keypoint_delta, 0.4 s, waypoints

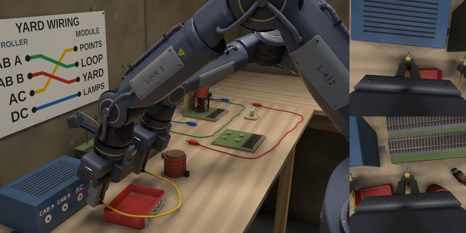R -85 412 814, -30 94 16, 47 0 88, 12. L -160 411 673, -30 94 16, 46 0 89, 12. Base. Camera 454, 0 33 94, 100 0 0

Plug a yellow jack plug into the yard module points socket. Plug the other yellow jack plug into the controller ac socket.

R491501506505500511494500490 L491502507495499489506499510
